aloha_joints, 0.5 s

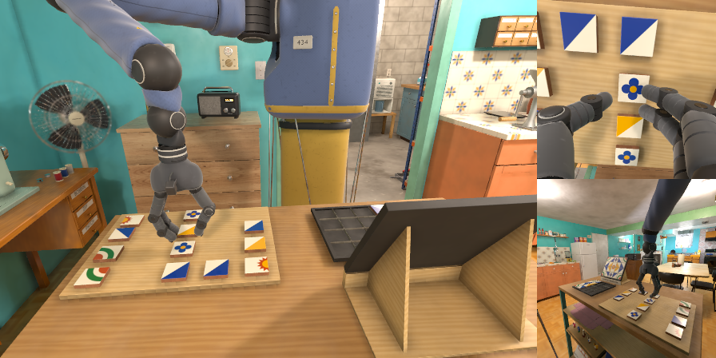R joints 100 46 -123 111 -63 -2 -132, 683 -297 921, 0 1 -100, 25 -97 -1, 38, tips 0 -31 177, 15 30 178, -15 29 178. Torso joints 817. Camera 1231 0 1296, -91 -15 -39, -16 99 -2
[1.748, 0.810, -2.148, 1.939, -1.102, -0.040, -2.307, 0.25, 0.000, -0.031, 0.177, 0.015, 0.030, 0.178, -0.015, 0.029, 0.178, 0.817]

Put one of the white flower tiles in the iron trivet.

[1.741, 0.820, -2.154, 1.918, -1.096, -0.045, -2.335, 0.25, 0.000, -0.031, 0.177, 0.015, 0.030, 0.178, -0.015, 0.029, 0.178, 0.817]
